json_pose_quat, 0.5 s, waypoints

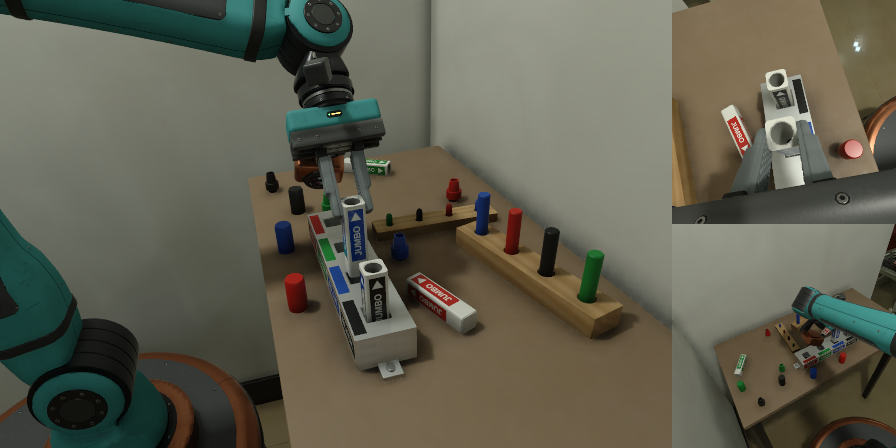R 452 -205 143, -11 -63 -77, -99 17 0, 25. Camera 266 -667 402, 29 82 -49, 92 -38 -9
{"arm": {"position": [0.452, -0.205, 0.143], "rotation": [0.261, 0.605, -0.719, 0.221], "gripper": 0.025}}

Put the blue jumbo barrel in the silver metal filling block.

{"arm": {"position": [0.452, -0.205, 0.129], "gripper": 0.000}}
